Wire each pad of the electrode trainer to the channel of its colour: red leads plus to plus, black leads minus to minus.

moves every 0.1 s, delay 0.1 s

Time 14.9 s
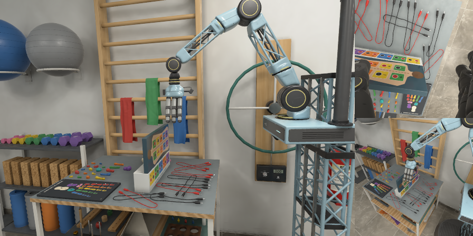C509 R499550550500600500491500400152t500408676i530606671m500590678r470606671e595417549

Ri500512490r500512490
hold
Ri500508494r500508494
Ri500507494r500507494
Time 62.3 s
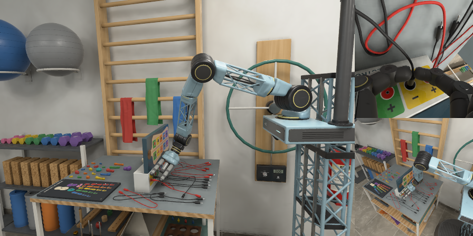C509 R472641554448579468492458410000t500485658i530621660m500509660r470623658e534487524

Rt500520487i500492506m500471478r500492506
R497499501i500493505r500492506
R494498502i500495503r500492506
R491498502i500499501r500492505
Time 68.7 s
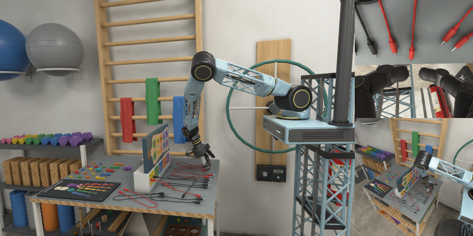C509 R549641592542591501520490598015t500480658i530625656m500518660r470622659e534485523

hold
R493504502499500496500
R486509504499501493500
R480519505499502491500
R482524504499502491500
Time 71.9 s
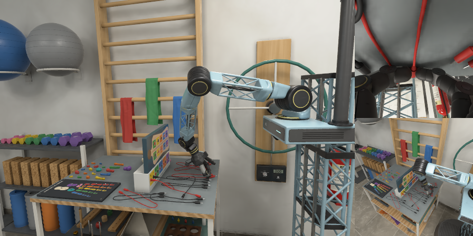C509 R550654592553585497520491597005t500484657i530625656m500513660r470621660e529503525

R502501501r500495504
R501497501i500493506r500492506
R501493500i500492506r500492506
R501489499i500492506r500492506
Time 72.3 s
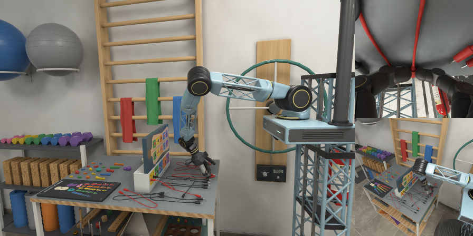C509 R551653592553585498520490597005t500484657i530619662m500512660r470616664e529502525

R500490500t500502500i500492506m500497499r500492505
R500495500t500501500i500492505r500496503
Ri500495503r500499500
R501500500i500498501r500500499
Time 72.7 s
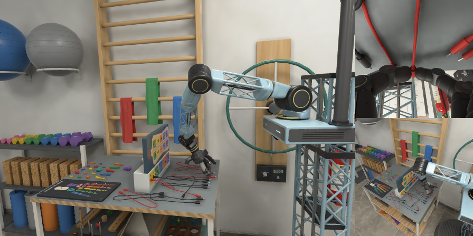C509 R551650592553585498520490597005t500484658i530609669m500512660r470609669e530500524

Rt500502499r500501499
hold
hold
Ri500501499
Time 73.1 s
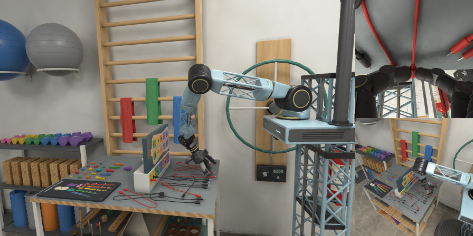C509 R551650592553585498520489597005t500484658i530609669m500512660r470610668e530500524

R500496500t500504498i500502499m500494497r500501499
R499489500500501500500t500507496i500499501m500490494r500498501e502494495
R497480499500504500500t500510495i500494504m500486492r500494504
R494472497501509500500i500492505r500492505
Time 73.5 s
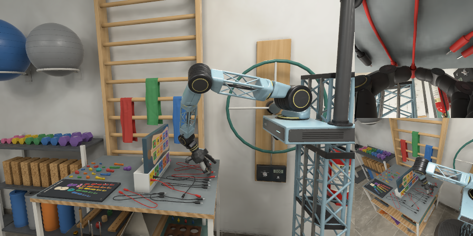C509 R551647592553585498521489597004t500484658i530610668m500512660r470610668e530498523

R490472494502517500500i500493504m500485492r500492505
R485482491503526500500t500510494i500494503m500483490r500493504
R480492489503533499500t500512492i500495503m500480487r500494503
R478497489503536499500t500514491i500495502m500477485
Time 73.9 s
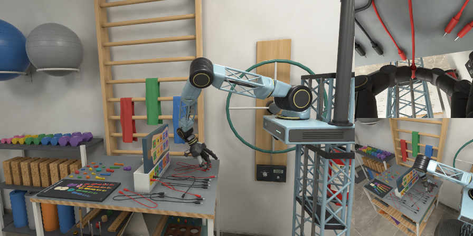C509 R547638590551585489542487590004t500484658i530602673m500512660r470602673e532493523

R478498489503537499500t500516489i500495502m500475482r500496501
R478498488503537498500t500518488i500497501m500472480r500496501
R477498488503536498500t500520486i500498501m500470477
R476498489503536498500r500499501
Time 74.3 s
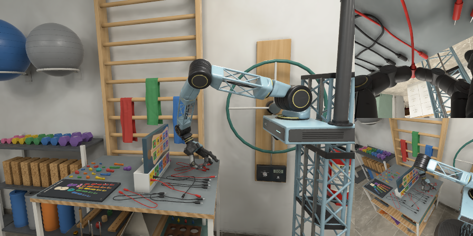C509 R537637584541585467583481553004t500484658i530596676m500511660r470595676e531494531

R475497489502537498500i500498501
R474498489502537497500m500470478e499501509
R473498489501537497500e500499506
R473498488501536496500
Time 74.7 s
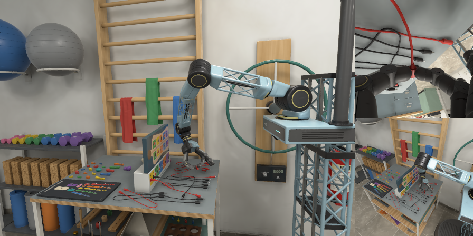C509 R527636580527585455596476512004t500484659i530595676m500511660r470595676e531494533

R473497489500536497500
R472498489500536497500
R471498489500537497500
R471498489499537496500
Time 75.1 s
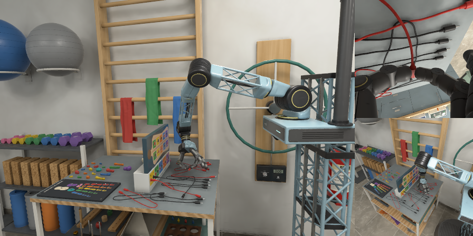C509 R514635575504585448586470458004t500484659i530595676m500511660r470595676e532491534

R472497489498536496500
R472498489498536497500
R471497489498536498500e504489490
R472498489498536498500
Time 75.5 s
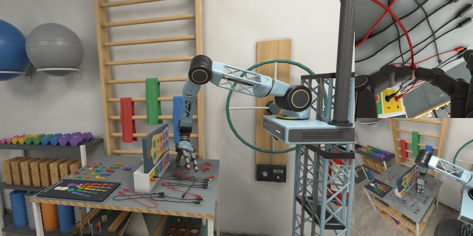C509 R503634571485584448558465426004t500484659i530594676m500511660r470595676e533488534

R471500489497535498500
R471504489497535498500
R471508491497532499500
R471513493498526499500
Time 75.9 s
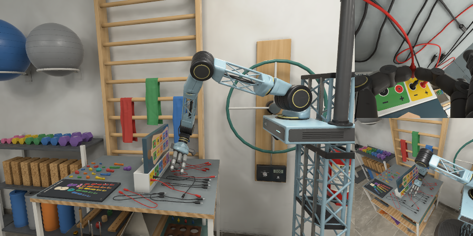C509 R490635566463583460509460409004t500484659i530594676m500511660r470595676e534484528

R474515497498518500500
R480513500499510500500
R489508501
R495503501501501501500m500472480r500499500e499504497
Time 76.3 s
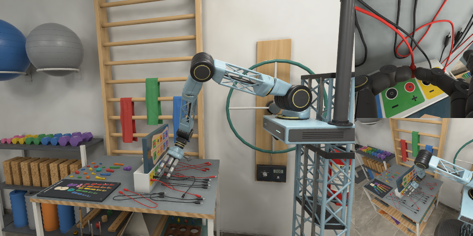C509 R480640565455583467489458410004t500484659i530594676m500511660r470595676e533487527

Rt500517488i500497501m500477485r500496501e499504496
Rt500513491i500494502m500481489r500494502
R500500500500500500500t500510492i500495502m500486492
Ri500499500r500500501
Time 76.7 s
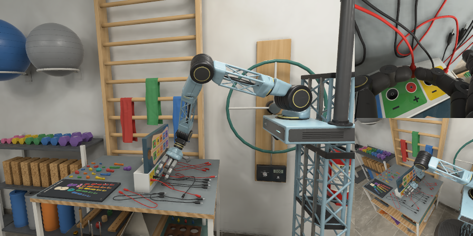C509 R479640566454583467489458410004t500484659i530591678m500511661r470591678e533488526

Rt500510493i500502499r500503499
R500499501
R497496504500497502500i500503499r500502499
R492494508501494503500
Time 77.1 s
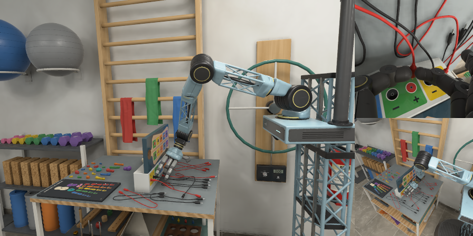C509 R479640566454583467489458410004t500484658i530591677m500512661r470592677e533488527

R490495508501495503500
R490497505
R492499501
R493501500
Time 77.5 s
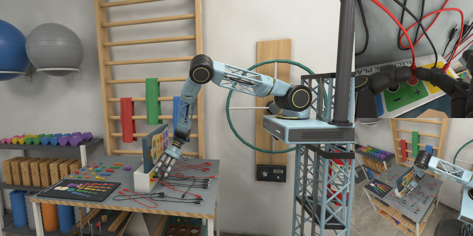C509 R476638568454582465495459409004t500484658i530593677m500512661r470593677e533488529

Ri500501500r500501499
hold
hold
R498500499
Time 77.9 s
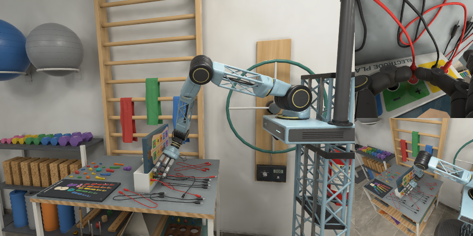C509 R474639568453582465495459409004t500484658i530595676m500512661r470594676e532489529

R495501498500501499500
R494501498
R495500499
hold
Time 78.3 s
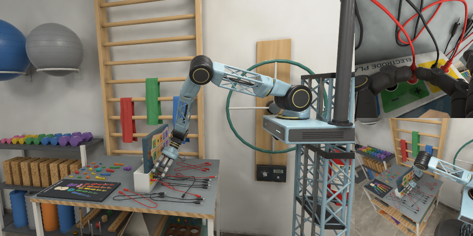C509 R472639568454582466494459409004t500484658i530595677m500512661r470594676e532489529

Rt500512492m500482488
Rt500514491m500479486
Rt500516490m500476484
Rt500517488m500474481
Rt500520486m500470477
hold
R499499499500499501500t500521485m500469476
R498498498500498501500
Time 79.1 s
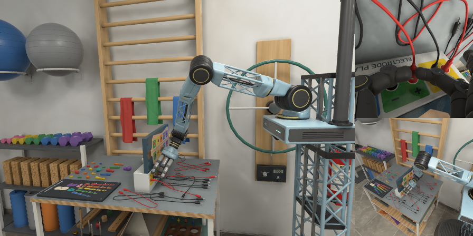C509 R472639568454582466494459409004t500485658i530595677m500512661r470594676e532489529

R498498497500497501500
R497498496500497501500
R496498496
R495499497500498501500
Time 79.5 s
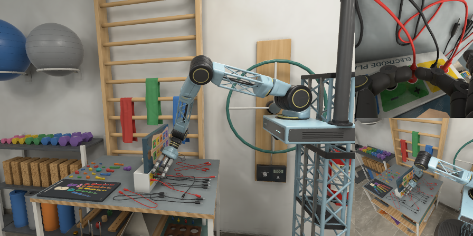C509 R472639568454582465496459409004t500485658i530595677m500512662r470594676e532489529

R494499497
R493500498t500520487m500467474
R493499498
hold
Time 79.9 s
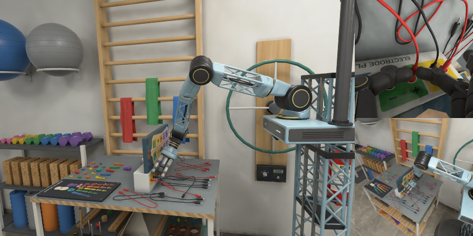C509 R471639567454581465497459409003t500486656i530595677m500513663r470594676e532490529

Rt500518489m500466472
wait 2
R495499498
R494499498
R495499498
R496499498t500514493m500473479
Rt500505498m500489494
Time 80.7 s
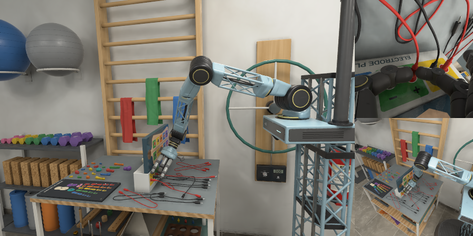C509 R471639568454582464498459409003t500486656i530595677m500513663r470594676e532490529

Rt500499500m500500501
Rm500501500
R498500498t500499500
R498500498t500498500m500502500
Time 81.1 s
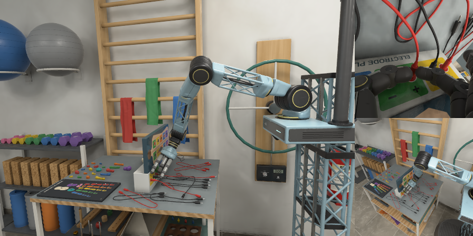C509 R470639567454581464498459409004t500485656i530595677m500513663r470594676e532490529

Rt500496500i500502499m500504500r500503499
Rt500493501i500511494m500507499r500511495
Rt500492501i500517491m500505498r500523487
Rt500496501i500520488m500502498r500519489
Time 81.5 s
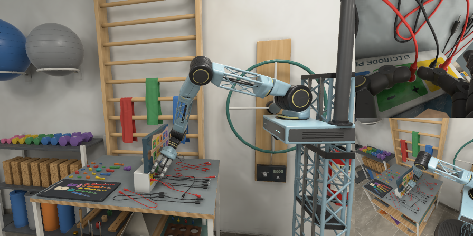C509 R470639567454581464499459409014t500481657i530600674m500517662r470599674e532490529

R502500500500501500500t500500501i500516489r500521485
R509503497499505502500t500502501i500513490m500499499
R516506494499508504500i500510492
R514507495500507503500
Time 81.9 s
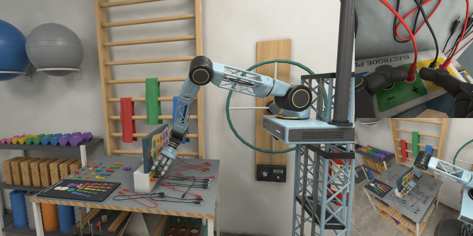C509 R472639566451580465495458409016t500479658i530620661m500518661r470622659e532489529

R506505498t500501500
Ri500501499
hold
Rt500501500m500498500
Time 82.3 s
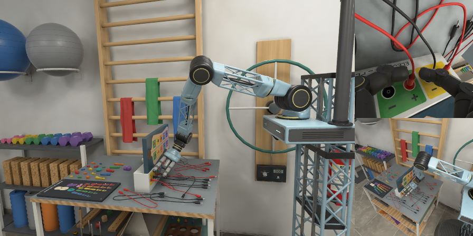C509 R474641565448579468492458409015t500480658i530624657m500518660r470624657e532490528

Rt500505500m500495500
Rm500495500
Rm500495500
Rt500504500m500494500
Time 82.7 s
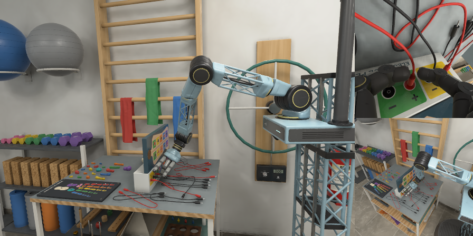C509 R474641565448579468492458409007t500483658i530625657m500514660r470624657e532490528

Rt500504500m500495500
Rt500504500m500495500
Rt500503498i500499501m500493496r500499501
Rt500511492i500494505m500481487r500495505
